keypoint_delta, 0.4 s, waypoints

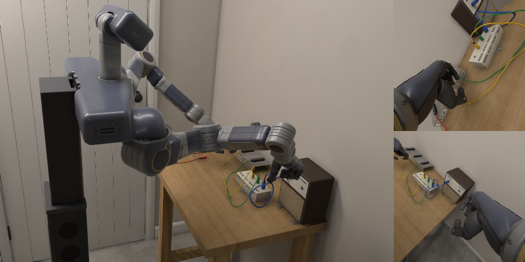R 292 613 1032, -14 98 16, 74 0 67, 15, tips 18 26 106, 17 68 108, 6 44 74, -10 40 66, -21 39 60. L 187 779 1514, 26 96 12, -94 22 25, 12, tips 18 -28 106, 18 -66 108, 6 -43 74, -10 -40 66, -21 -39 60. Base. Camera 867, 3 41 91, 100 -7 0

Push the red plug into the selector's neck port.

R500500500497500497503500503t500500500i500501500m500500500r500500499l500500500 L439516527537479547534480520t499500500i500500500m500500500r500500499l500500500 B500500500
